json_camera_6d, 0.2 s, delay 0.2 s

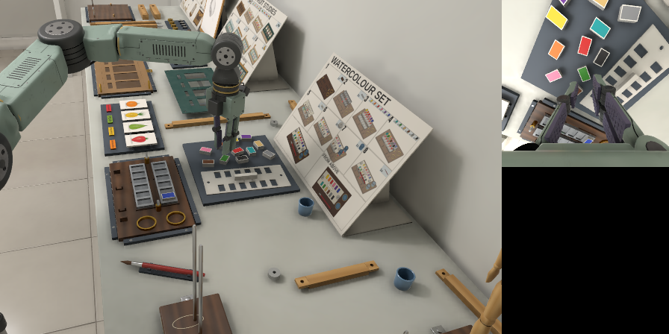R -71 -62 1103, -7 82 57, 79 40 -47, 24. Base. Camera 667, 7 -81 -58
{"arm": {"position": [-0.071, -0.062, 1.103], "rotation": [0.608, -0.415, 0.676, 0.790, 0.397, -0.467], "gripper": 0.024}, "base": [0.000, 0.000, 0.000]}

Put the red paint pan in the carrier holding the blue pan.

{"arm": {"position": [-0.037, -0.076, 1.153], "rotation": [0.808, -0.291, 0.512, 0.585, 0.503, -0.637], "gripper": 0.024}, "base": [0.000, 0.000, 0.000]}
